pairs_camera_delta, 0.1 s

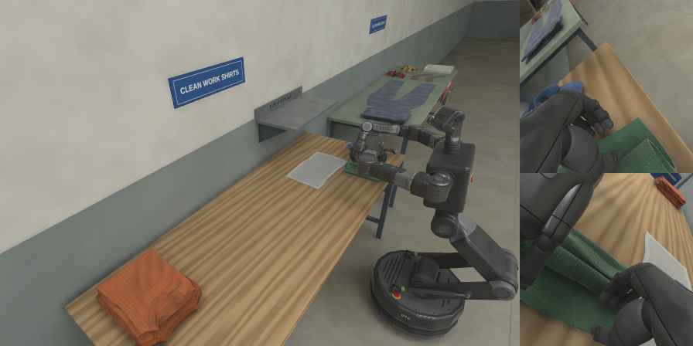R 669 -89 1976, 5 85 52, -60 44 -67, 30, tips 15 24 124, 21 69 125, 4 69 125, -12 70 122, -27 72 109. L 789 -47 1898, 6 84 54, -60 46 -65, 30, tips 15 -24 125, 21 -69 125, 4 -69 125, -13 -70 122, -27 -72 109. Base. Camera 1045, -5 -85 -53

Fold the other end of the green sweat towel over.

R: position x=+0 y=+6 z=+4 thumb thumb_x=+0 thumb_y=+1 thumb_z=+0 index index_x=+0 index_y=+0 index_z=+0 middle middle_x=+0 middle_y=-1 middle_z=+0 ring ring_x=+0 ring_y=+0 ring_z=+0 little little_x=+0 little_y=+0 little_z=+0 | L: position x=+3 y=+4 z=+6 grip=-1 thumb thumb_x=+0 thumb_y=+0 thumb_z=+0 index index_x=+0 index_y=+0 index_z=+1 middle middle_x=+0 middle_y=+0 middle_z=+1 ring ring_x=+0 ring_y=-1 ring_z=+0 little little_x=+0 little_y=+0 little_z=+0 | base forward=+0 left=+0 turn_left=+0.0
